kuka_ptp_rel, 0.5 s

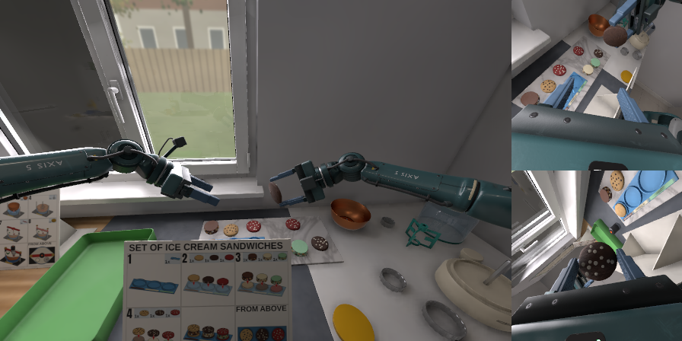R joints 91 52 -95 91 -39 42 52, 545 -106 323, 21 85 -47, -49 -33 -81, 69. L joints 109 49 -109 99 -43 43 -36, 513 92 346, 18 -76 -63, -93 -35 15, 80. Torso joints 467. Base. Head -4 28. Camera 120 -6 623, 88 -6 -47, -7 -100 0

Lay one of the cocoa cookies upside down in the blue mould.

R: PTP_REL {A1 -6.81, A2 0.72, A3 9.80, A4 15.40, A5 15.13, A6 -17.97, A7 9.48}
R: GRIP(66.5)
L: PTP_REL {A1 -1.47, A2 5.78, A3 9.13, A4 10.89, A5 7.07, A6 -12.30, A7 4.64}
